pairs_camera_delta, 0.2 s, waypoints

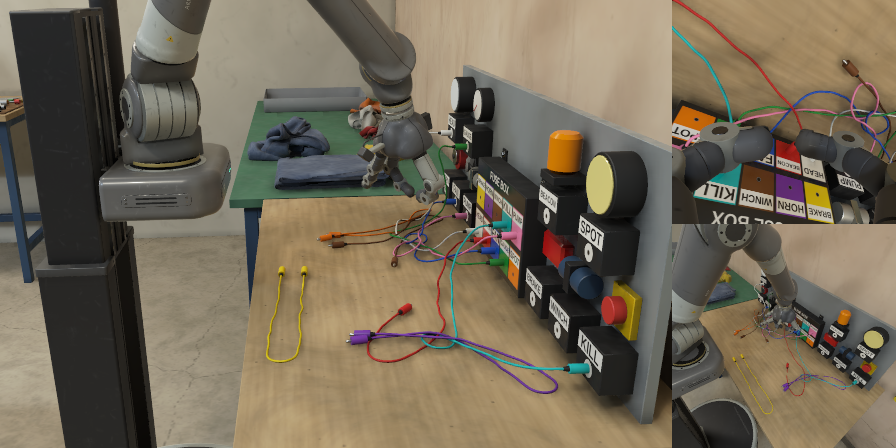R 156 -53 1336, 24 84 49, -54 -31 78, 16, tips 0 -21 158, 30 122 159, 0 19 160, -30 124 157. Base. Camera 573, -1 -95 -32

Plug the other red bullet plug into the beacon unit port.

position x=-18 y=+33 z=-42 rotation rx=+0.5 ry=-7.7 rz=-2.8 grip=-1 thumb thumb_x=+0 thumb_y=+0 thumb_z=+0 index index_x=+0 index_y=+3 index_z=-3 middle middle_x=+0 middle_y=+0 middle_z=+0 ring ring_x=+0 ring_y=+0 ring_z=+0 | base forward=+0 left=+0 turn_left=+0.0
